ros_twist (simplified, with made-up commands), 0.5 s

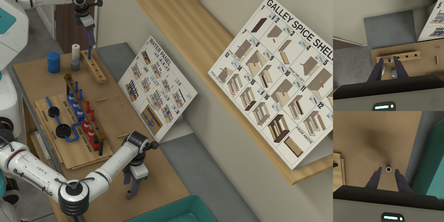R 459 -389 81, 0 0 -100, 2 -100 0, 48. L 621 418 158, 25 0 -97, 0 -100 0, 38. Base. Camera -77 -1211 1452, 44 57 -69, 87 -48 15

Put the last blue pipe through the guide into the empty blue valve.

right_twist: {linear: {x: 0.000, y: 0.000, z: 0.000}, angular: {x: 0.00, y: 0.00, z: 0.00}}
right_gripper: {position: 0.048}
left_twist: {linear: {x: 0.001, y: 0.002, z: -0.020}, angular: {x: -0.01, y: 0.00, z: 0.02}}
left_gripper: {position: 0.038}
cmd_vel: {linear: {x: 0.000, y: 0.000}, angular: {z: 0.000}}
